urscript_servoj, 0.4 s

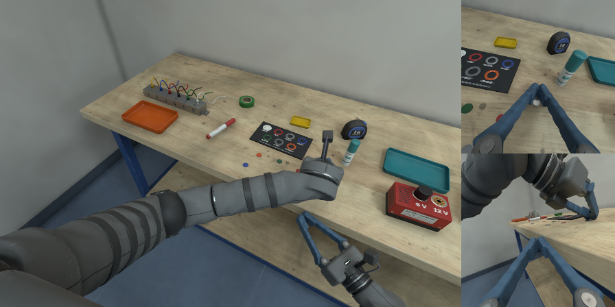R joints -12 18 -16 101 -68 40 -118, 468 -56 -18, 62 78 10, 78 -62 0, 0. L joints 44 5 -65 88 20 -84 -96, 657 -90 18, 81 -16 -57, -18 -98 2, 0. Camera 96 25 577, 66 22 -72, 32 -95 0
servoj([-0.2011, 0.3157, -0.2772, 1.7660, -1.1933, 0.7024, -2.0640]) # right
rq_move(255) # right
servoj([0.7709, 0.0839, -1.1288, 1.5289, 0.3548, -1.4584, -1.6790]) # left
rq_move(255) # left

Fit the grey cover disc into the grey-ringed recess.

servoj([0.7399, 0.1036, -1.1235, 1.5959, 0.3607, -1.5014, -1.6625]) # left
